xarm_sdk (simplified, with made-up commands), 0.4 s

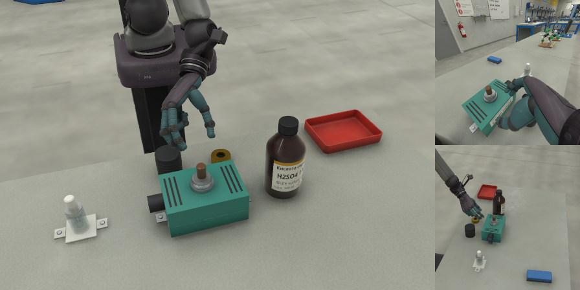R 493 32 125, 60 18 -78, 36 -93 6, 58, tips 15 11 125, 23 83 126, 6 83 125, -10 41 66, -21 40 59. Camera 1085 -68 587, -76 19 -63, 26 96 -3
arm.set_servo_cartesian([493.4, 32.2, 125.4, 175.6, -38.7, 24.0])
arm.set_gripper_position(509)
arm.move_thumb(15.1, 10.7, 124.5)
arm.move_index(23.4, 83.2, 125.7)
arm.move_middle(6.5, 83.4, 125.1)
arm.move_ring(-9.6, 40.6, 65.8)
arm.move_little(-21.3, 39.5, 59.4)

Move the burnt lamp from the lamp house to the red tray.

arm.set_servo_cartesian([513.3, 9.5, 154.0, 180.0, -54.1, 12.4])
arm.set_gripper_position(513)
arm.move_thumb(15.0, 10.8, 124.5)
arm.move_index(23.4, 83.3, 125.6)
arm.move_middle(6.4, 84.1, 125.9)
arm.move_ring(-9.6, 39.8, 65.9)
arm.move_little(-21.8, 39.6, 58.8)
